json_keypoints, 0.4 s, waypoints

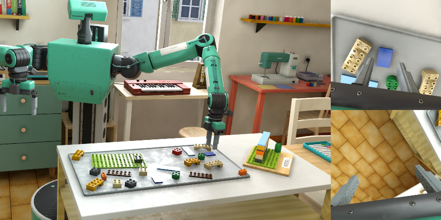R 633 -87 1000, 0 1 -100, 0 100 1, 110. L 345 696 839, 1 0 -100, 87 50 1, 46. Base. Camera 2073 569 1514, -95 -6 -29, -9 99 9
{"right": {"points": [632.7, -87.5, 1119.7, 633.1, -151.9, 999.4, 633.2, -21.9, 1000.1]}, "left": {"points": [343.7, 695.9, 959.4, 373.5, 712.5, 839.8, 316.5, 679.8, 839.1]}, "base": [0.0, 0.0, 0.000]}

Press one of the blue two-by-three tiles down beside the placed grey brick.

{"right": {"points": [632.8, -87.5, 1119.7, 633.2, -151.8, 999.3, 633.3, -21.8, 1000.0]}, "left": {"points": [343.6, 693.5, 941.0, 373.3, 710.2, 821.3, 316.3, 677.5, 820.7]}}
